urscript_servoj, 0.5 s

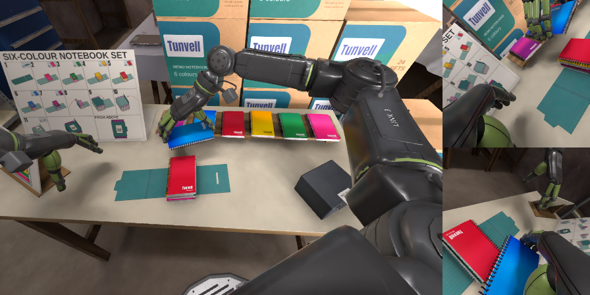R joints 89 46 -89 91 115 -61 -44, 496 -126 920, 1 3 -100, 12 99 3, 96, tips 14 -25 116, 21 116 118, 5 117 120, -12 117 116, -28 108 100. L joints 84 54 -81 107 82 -57 9, 501 157 926, 1 -2 -100, -71 70 -2, 96, tips 15 12 123, 21 -106 124, 4 -106 125, -13 -107 122, -28 -104 102. Torso joints 355. Base. Camera 93 -34 1321, 59 -29 -75, -44 -90 0
servoj([1.5551, 0.7970, -1.5465, 1.5931, 2.0055, -1.0643, -0.7729]) # right
rq_move(0) # right
set_thumb([0.014, -0.025, 0.116]) # right
set_index([0.021, 0.116, 0.118]) # right
set_middle([0.005, 0.117, 0.120]) # right
set_ring([-0.012, 0.117, 0.116]) # right
set_little([-0.028, 0.108, 0.100]) # right
servoj([1.4681, 0.9470, -1.4147, 1.8738, 1.4370, -0.9972, 0.1657]) # left
rq_move(0) # left
set_thumb([0.015, 0.012, 0.123]) # left
set_index([0.021, -0.106, 0.124]) # left
set_middle([0.004, -0.106, 0.125]) # left
set_ring([-0.013, -0.107, 0.122]) # left
set_little([-0.028, -0.104, 0.102]) # left
set_torso([0.355])
set_base([0.000, 0.000, 0.0000])

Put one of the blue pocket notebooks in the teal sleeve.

servoj([1.5223, 0.5953, -1.4838, 1.4073, 2.1669, -1.4505, -1.3415]) # right
set_thumb([0.012, -0.023, 0.116]) # right
set_index([0.021, 0.106, 0.122]) # right
set_middle([0.005, 0.112, 0.121]) # right
set_ring([-0.012, 0.112, 0.118]) # right
servoj([1.4726, 0.9475, -1.4124, 1.8744, 1.4413, -1.0020, 0.1656]) # left
set_torso([0.353])
set_base([0.000, 0.000, 0.0002])
